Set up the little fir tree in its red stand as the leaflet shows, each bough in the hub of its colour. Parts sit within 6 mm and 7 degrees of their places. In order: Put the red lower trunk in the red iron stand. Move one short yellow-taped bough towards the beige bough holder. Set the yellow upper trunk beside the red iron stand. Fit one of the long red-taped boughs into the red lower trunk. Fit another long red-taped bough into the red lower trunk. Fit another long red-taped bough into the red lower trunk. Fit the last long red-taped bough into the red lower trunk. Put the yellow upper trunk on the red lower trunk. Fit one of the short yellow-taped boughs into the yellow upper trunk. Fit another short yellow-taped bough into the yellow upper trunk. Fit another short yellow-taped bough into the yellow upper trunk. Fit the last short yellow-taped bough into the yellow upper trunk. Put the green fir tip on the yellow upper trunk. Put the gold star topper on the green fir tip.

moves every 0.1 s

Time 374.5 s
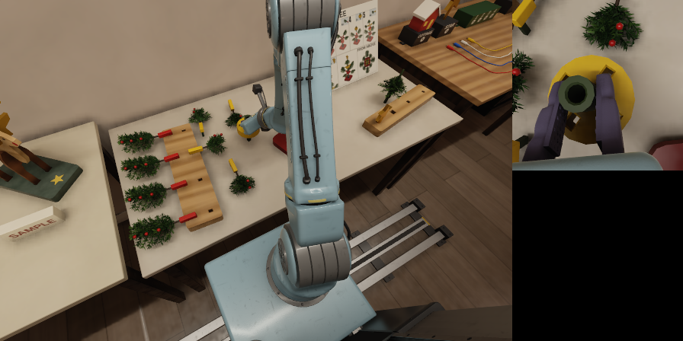C556 R494649405445561558573500569025e517541350

R499501500500500500519
hold
hold
hold
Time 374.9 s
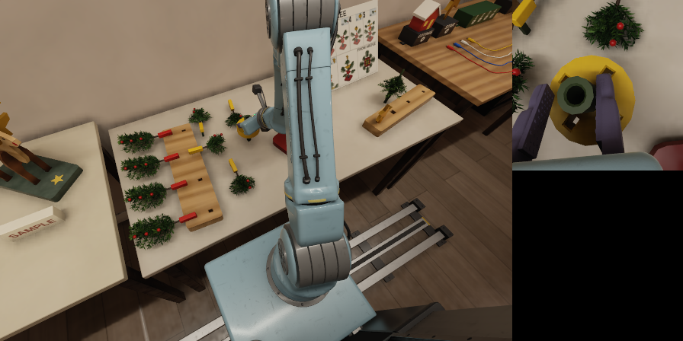C556 R494649405445561558573500569044e517541350

hold
hold
R502499500
R504497500
R509490496
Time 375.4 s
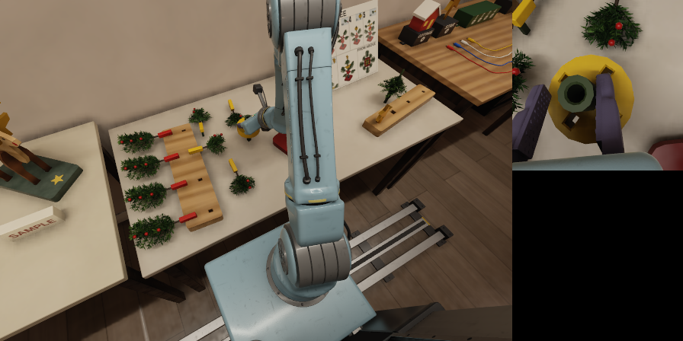C556 R495649405445561558573500569044e518541350

R515480490
R518475487
R515479489
R509487493
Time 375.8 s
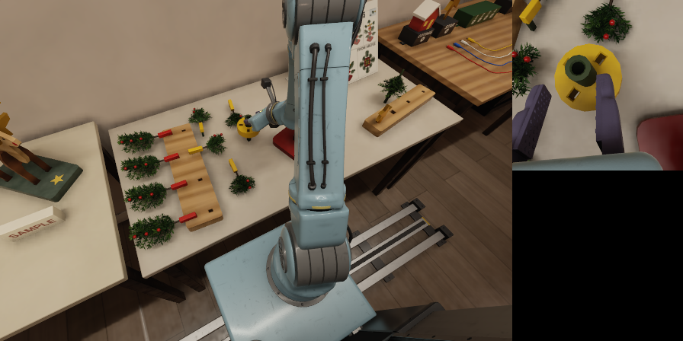C556 R501641401446561558573500568044e523533342

R504495497
hold
hold
hold
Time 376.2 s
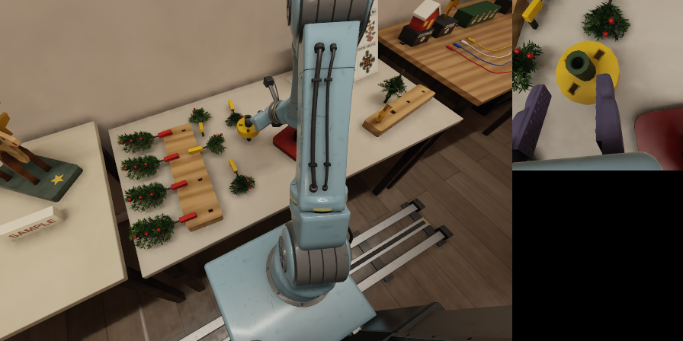C556 R503639400445561558573500569044e523532340

R500498500
R500492500e501492500
R500485500e501484501
R500479500e500479499
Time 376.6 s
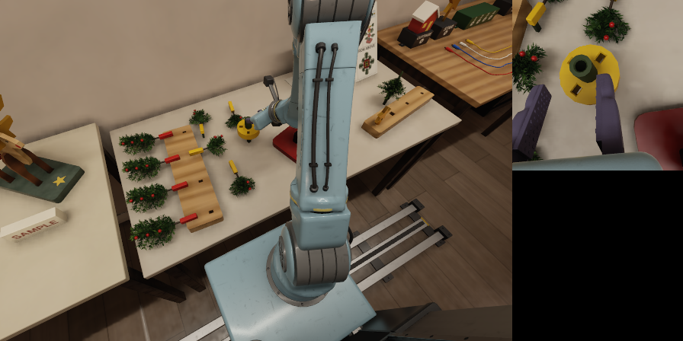C556 R502638400445561558573500569044e524532340

R500476500e500477496
R500475500e500477496
R500479500e500479499
R500481500e500480501
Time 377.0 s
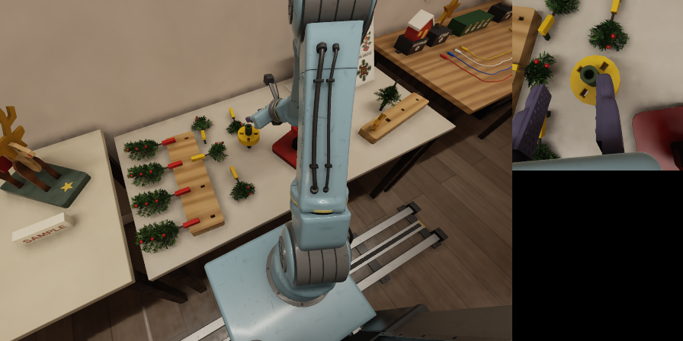C556 R503637400445561558573500569044e524530338

R500480500e500480501
R500480500e500480501
R500479500e500479500
R500480500e500480500
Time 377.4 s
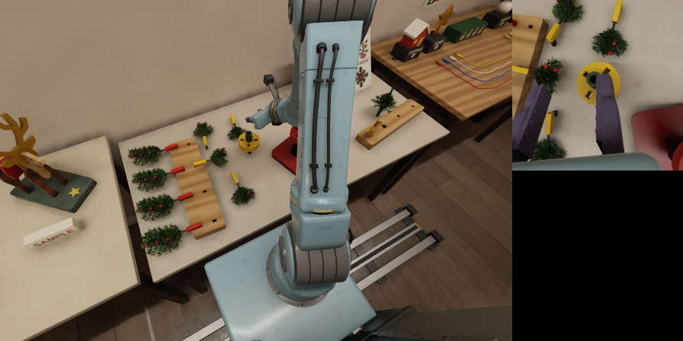C556 R502637400445561558573500569044e524530339

R500483500e500482503
R500491500e499488506
Re499495504
hold
